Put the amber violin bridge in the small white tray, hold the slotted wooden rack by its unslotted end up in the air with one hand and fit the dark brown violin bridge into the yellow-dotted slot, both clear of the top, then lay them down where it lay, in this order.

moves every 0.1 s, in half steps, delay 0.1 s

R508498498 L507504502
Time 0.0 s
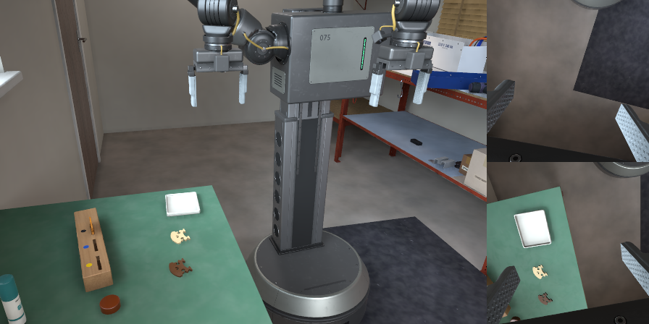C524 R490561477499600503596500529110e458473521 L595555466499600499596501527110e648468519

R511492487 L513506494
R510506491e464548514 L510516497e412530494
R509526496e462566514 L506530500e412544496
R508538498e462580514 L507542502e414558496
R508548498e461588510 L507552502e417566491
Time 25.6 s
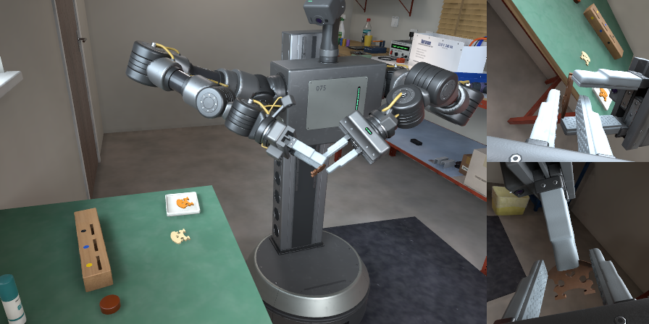C524 R550581437581533452479440423047e452536505 L549583436420557479443443559019e654563495

L497506505
hold
L503502505500500500481
hold
hold
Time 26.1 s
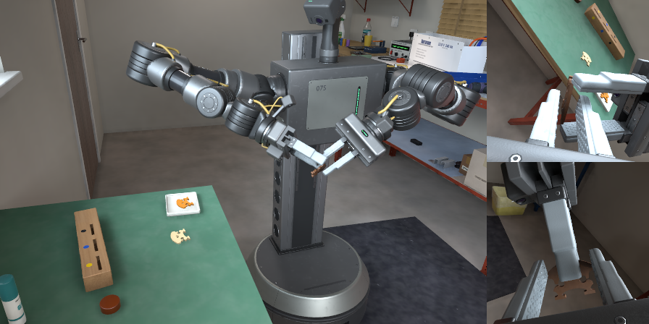C524 R550581437581533452479440423047e452536505 L548584436421557478443444560014e653563495

hold
hold
hold
R505500497499500502515
hold
hold
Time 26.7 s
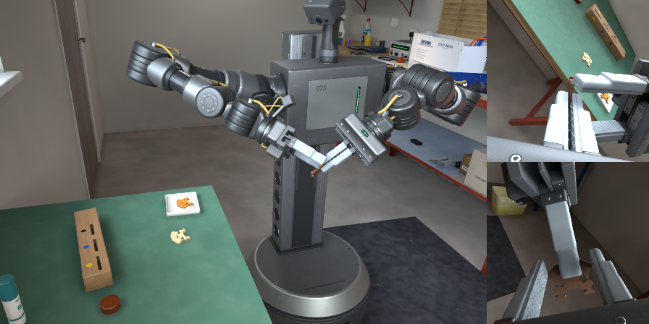C524 R550581437581533452479440423056e452536505 L548584435421557478443444560003e653563495

hold
R503500497500502500500
hold
R492494502 L502504508502500501500
R474486511
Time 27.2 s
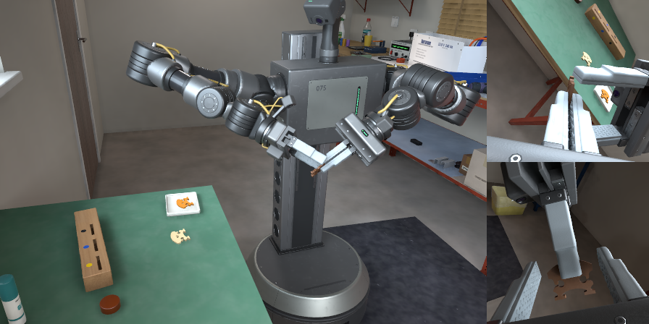C524 R550581437581533452479440423062e451537505 L548584436421557478443443560003e653563495

R449488509504504507500e428590573
R425496491512512513500
R409506470519518518503
R402512458524520521500
R399516454527522522500 L509504512499506496500
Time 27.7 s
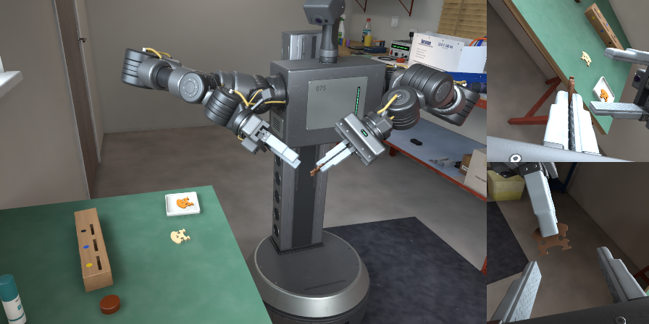C524 R530581434573546449477447419062e443541516 L548584436421557478443443559003e653563495

R399518456529522523500 L520502528496514486500
R398518457527522524500 L528500544494522479500
R395514455527524524500 L531500554493526475500
R395514455527524524503 L529500556493530475500
R395516455527524524500 L530500558493530475500
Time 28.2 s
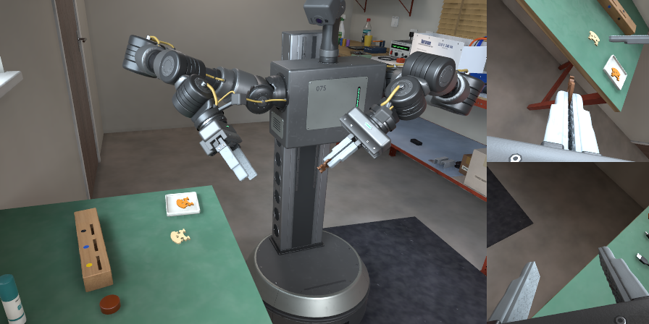C524 R504586424553570452470462413068e447531517 L554583443428569487445456571003e655554496

R394516458527522524500 L532502558493530475500e416418518
R395516464527524522500 L531502556495528472500e415416524
R396516474525526518503 L533502555493528473500e412414525
R393520487524528514500 L535502555493528473500e410420528
R395524501521530511500 L535504553495528472500e407424531
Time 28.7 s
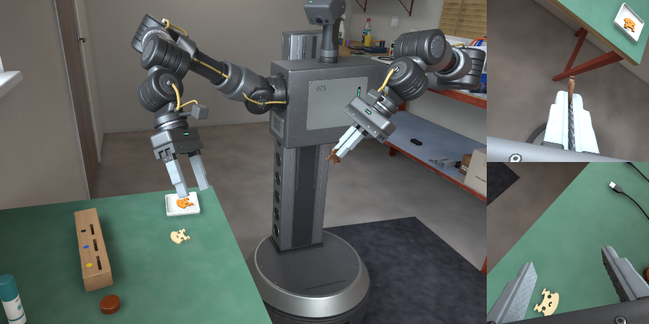C524 R476590416531587461457476413071e458521510 L562582454444583496455473585003e656538501

R398528515520532507500 L534502551495528472500e401426532
R401530526517532502500 L536502550495528472500e399432533
R405532533516534498500 L538502550495526474500e399440533
R409532539514534498503 L538502548495526474500e398444535
R409532541514534498500 L539500546493526473500e394442538
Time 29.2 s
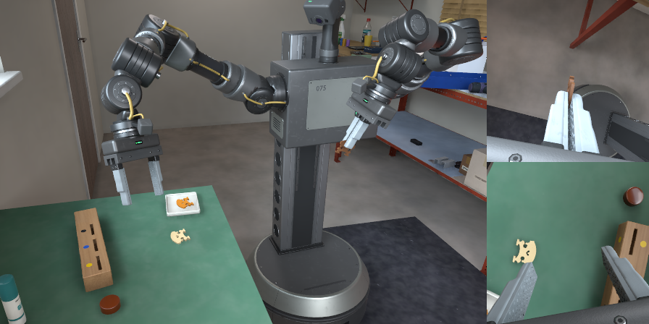C524 R449597422519593468434488426071e455523511 L570581465464593501472488595003e654523508

R410532542514534496504 L541500545493526473500e392444539
R410534542514534496500 L541500545495526474500e390452539
R412534542514534496500 L538500542495524474500e390460537
R416532541514534496500 L534500536496522476500e389464536
R431524535512530497500 L526500528497516482500e394472530
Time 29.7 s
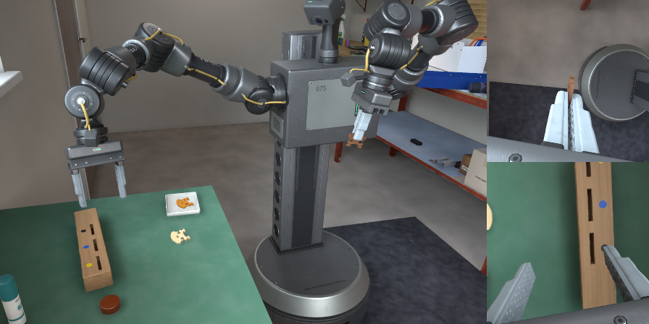C524 R424605432514596474415497447075e452528512 L579579474485599500492498600003e650511516

R451516525507522496500 L517502516e402488520
R477508514503514497500
R500502506 L507506504
hold
hold
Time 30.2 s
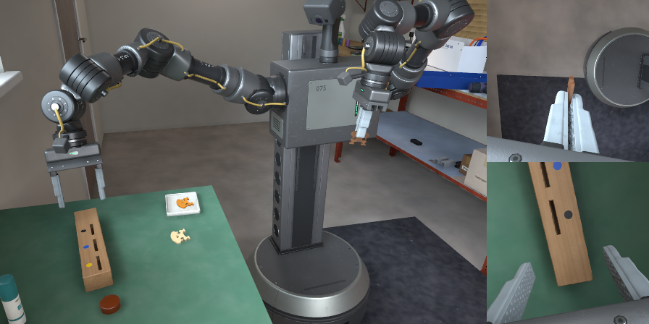C524 R415607435512597477410500456075e452530509 L580579476489599500495499600003e649508518

hold
hold
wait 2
R517494502
L505504505500500500500
R517496502
